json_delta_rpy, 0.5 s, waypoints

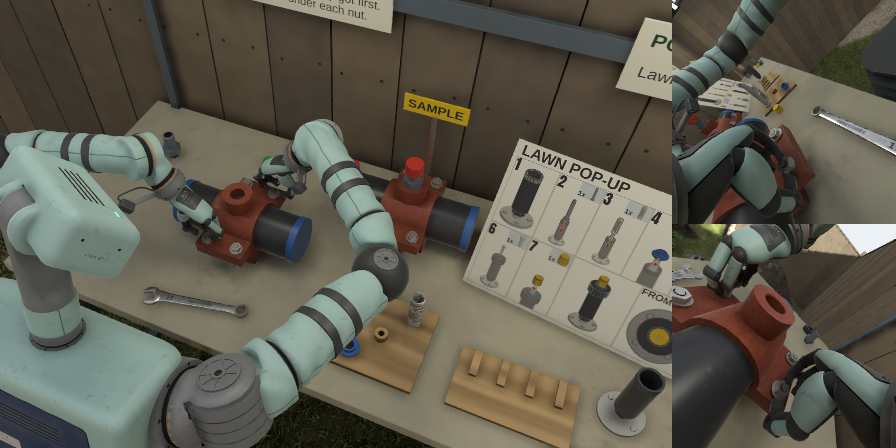R 597 -43 80, -1 0 -100, 8 100 0, 12, tips 15 23 91, 14 59 92, 6 36 62. L 439 37 79, 0 0 -100, -9 100 0, 12, tips 13 -24 91, 14 -60 93, 6 -37 62. Base. Camera -134 -499 1018, 58 26 -77, 40 -92 -1

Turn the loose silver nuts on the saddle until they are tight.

{"right": {"position": {"x": -11.7, "y": 13.9, "z": 0.0}, "rotation": {"roll": -0.1, "pitch": 0.0, "yaw": -0.1}, "grip": 0.12, "thumb": {"thumb_x": -0.6, "thumb_y": -0.1, "thumb_z": -0.4}, "index": {"index_x": 0.4, "index_y": -3.9, "index_z": -1.0}, "middle": {"middle_x": 0.0, "middle_y": 0.0, "middle_z": 0.1}}, "left": {"position": {"x": 12.1, "y": -13.0, "z": 0.0}, "rotation": {"roll": 0.1, "pitch": 0.1, "yaw": -0.1}, "grip": 0.13, "thumb": {"thumb_x": 1.0, "thumb_y": 1.0, "thumb_z": 0.0}, "index": {"index_x": 0.7, "index_y": 4.4, "index_z": -1.2}, "middle": {"middle_x": 0.0, "middle_y": 0.0, "middle_z": 0.1}}, "base": {"forward": -0.1, "left": 0.0, "turn_left": 0.0}}
